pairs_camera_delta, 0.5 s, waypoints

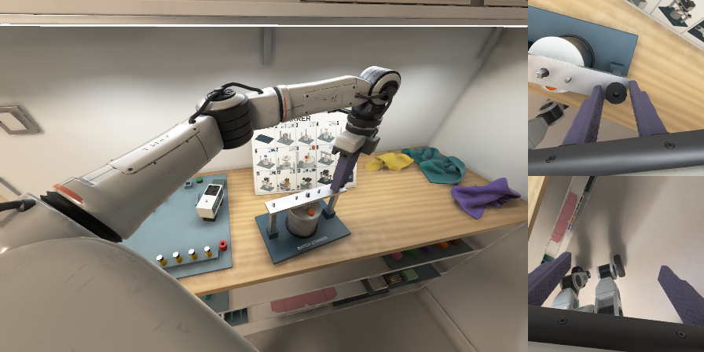R 393 175 155, 0 77 64, 53 55 -65, 128. L 221 20 515, 0 77 64, 73 -44 53, 38. Base. Head 33 40. Camera 1363, 0 -77 -64

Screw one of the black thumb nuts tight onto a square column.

L: position x=+0 y=+0 z=-1 rotation rx=+0.0 ry=-48.8 rz=-40.8 | base forward=+0 left=+0 turn_left=+0.0
